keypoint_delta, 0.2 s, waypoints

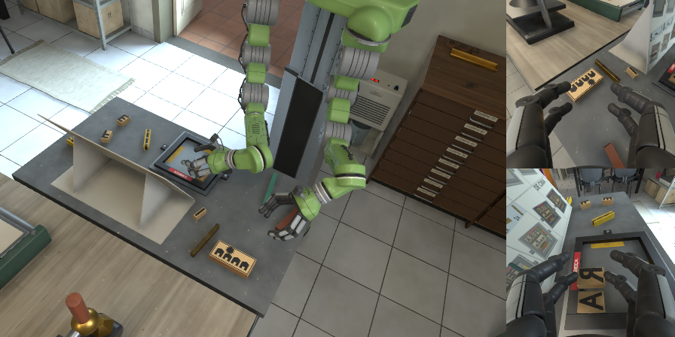R -70 934 851, -78 53 34, 45 8 89, 58, tips 18 -37 146, 18 37 146, -18 27 146, -18 -27 146. L 170 870 584, -76 60 -25, -32 0 95, 58, tips 18 37 147, 18 -37 147, -18 -37 146, -18 36 147. Base. Camera 1007, 10 74 67, 99 -14 0

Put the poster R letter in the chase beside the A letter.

R499518499502502502503501502t500500500i500500500m500480494r500520494 L500501501501499494499499502t500500500i500500500m500500500r500500500 B500501500
